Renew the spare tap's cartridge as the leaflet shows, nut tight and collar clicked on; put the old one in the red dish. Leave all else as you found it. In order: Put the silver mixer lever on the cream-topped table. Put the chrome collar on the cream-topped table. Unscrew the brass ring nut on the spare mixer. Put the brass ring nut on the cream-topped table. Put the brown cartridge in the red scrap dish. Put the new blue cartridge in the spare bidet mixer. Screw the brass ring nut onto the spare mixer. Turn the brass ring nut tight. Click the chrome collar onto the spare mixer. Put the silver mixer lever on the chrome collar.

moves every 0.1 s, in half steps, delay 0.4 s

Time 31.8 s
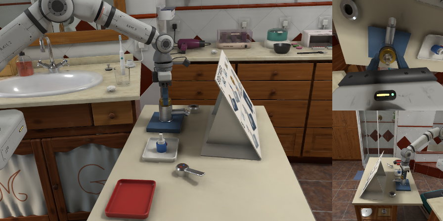C523 R496610526500600500510500400046e415515498

R499500498500500500510
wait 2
R500498500
R501498502500526500500
R500498500500570500500
R500500500500604500500
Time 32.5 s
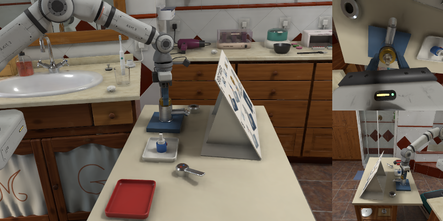C523 R496610525500600500510500401056e416515497

R500500500499618498500
R500500500499618498500
R498500501500618500500
R500498500500618500500
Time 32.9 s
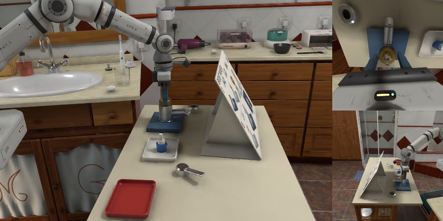C523 R496610525500600500470500405056e416515497

R500498500500620500500
R500500500500620500500
R498500501500620500500
R500500500500618500500
